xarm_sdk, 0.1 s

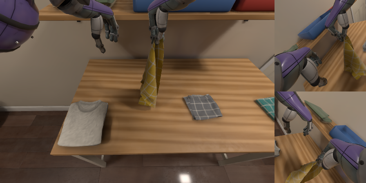R 514 -58 1135, 0 0 -100, 90 43 0, 0, tips 13 43 124, 22 48 125, 2 48 126, -12 47 122. L 514 95 1125, 8 -4 -100, -90 43 -9, 50, tips 15 -14 124, 21 -79 126, 4 -79 125, -13 -80 121. Base. Head 0 52. Camera 158 0 1316, 62 0 -78, 0 -100 0
right.set_servo_cartesian([514.3, -58.5, 1134.6, 179.9, 0.0, 115.8])
right.set_gripper_position(0)
right.move_thumb(13.2, 42.5, 123.6)
right.move_index(21.9, 48.0, 124.9)
right.move_middle(2.0, 47.7, 125.9)
right.move_ring(-12.2, 46.6, 121.7)
left.set_servo_cartesian([513.9, 95.0, 1125.2, -175.0, -0.2, -115.6])
left.set_gripper_position(442)
left.move_thumb(14.6, -14.1, 124.3)
left.move_index(21.3, -78.9, 125.5)
left.move_middle(4.0, -79.1, 125.5)
left.move_ring(-12.6, -79.9, 121.5)
base.move(0.0, 0.0, 0.0)
head.move(0.1, 51.5)

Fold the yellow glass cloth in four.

right.set_servo_cartesian([513.3, -54.5, 1151.6, 179.9, 0.0, 114.3])
right.move_thumb(18.4, 69.0, 110.3)
right.move_index(18.9, 32.2, 117.6)
right.move_middle(4.8, 38.0, 120.5)
left.set_servo_cartesian([510.6, 110.5, 1126.3, -171.6, -0.1, -119.6])
left.set_gripper_position(443)
left.move_thumb(14.7, -13.5, 123.9)
left.move_index(20.7, -78.2, 125.1)
left.move_middle(4.0, -79.3, 125.5)
left.move_ring(-12.2, -79.3, 121.8)
